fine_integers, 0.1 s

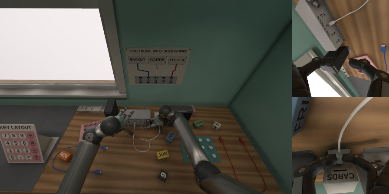R 613 -98 793, 22 6 -97, -7 100 5, 7, tips 0 -15 128, 23 103 128, 0 10 131, -23 103 128. L 520 156 948, 55 6 -83, -73 53 -44, 32, tips 0 26 128, 23 -102 129, 0 -24 130, -23 -103 129. Base. Head 0 44. Camera 135 0 1554, 72 0 -70, 0 -100 0
61314,-9806,79330,-952,29180,853,747,0,-1512,12846,2303,10295,12843,0,1004,13096,-2303,10309,12819,51956,15597,94802,-12781,22494,-3122,3232,0,2604,12840,2303,-10221,12912,0,-2398,13024,-2303,-10251,12929,0,0,0,9,7683

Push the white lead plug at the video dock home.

61787,-9688,79350,-938,29178,868,0,0,-785,12443,2303,10355,12785,0,-202,12474,-2303,10337,12793,51982,15597,94789,-12784,22498,-3124,3224,0,2592,12846,2303,-10174,12989,0,-2385,13013,-2303,-10196,12949,23,0,-2,24,7677
